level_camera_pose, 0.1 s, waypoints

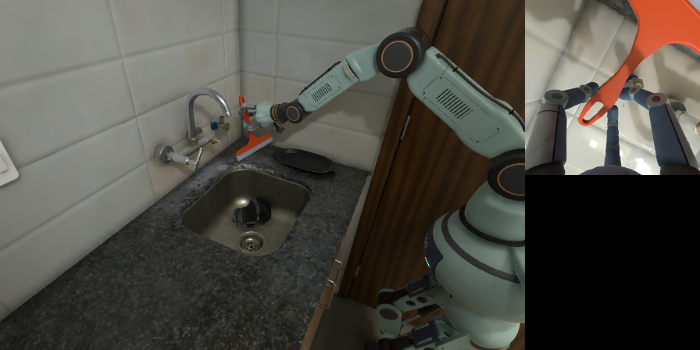R -56 453 1048, -74 37 57, -61 0 -79, 31, tips 0 -31 147, 14 10 145, -19 11 145. Camera 1480, 1 57 82, 100 -2 0
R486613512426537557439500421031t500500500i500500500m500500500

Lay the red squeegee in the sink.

R492611494428549550442499418016t500516494i495487495m502491498
